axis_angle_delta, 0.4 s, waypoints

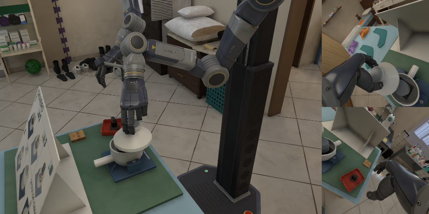R 440 -174 211, 1 0 -100, 100 1 1, 68, tips 15 5 124, 24 88 126, 7 88 126, -10 40 66, -22 39 59. L 498 141 209, 1 0 -100, -47 -88 0, 48, tips 15 -13 125, 24 -76 125, 6 -77 126, -10 -43 56, -22 -41 51. Base. Camera 717 771 666, -39 -76 -52, -88 47 -3

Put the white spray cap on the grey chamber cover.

right position: -0.8 -3.8 0.5; rotation: -0.74 0.60 -0.30 0.3; gripper: 6.9; thumb: 0.0 0.1 0.0; index: 0.0 -0.1 0.0; middle: 0.0 0.0 0.0; ring: 0.0 0.1 -0.1; little: 0.0 0.0 0.0
left position: 0.4 -5.5 -1.8; rotation: 0.00 0.01 1.00 37.6; gripper: 3.3; thumb: 0.2 -2.7 -0.5; index: -0.2 1.2 -0.2; middle: 0.0 1.4 -0.4; ring: 0.0 0.1 0.0; little: 0.0 0.0 0.0
base: 0.0 0.0 0.0
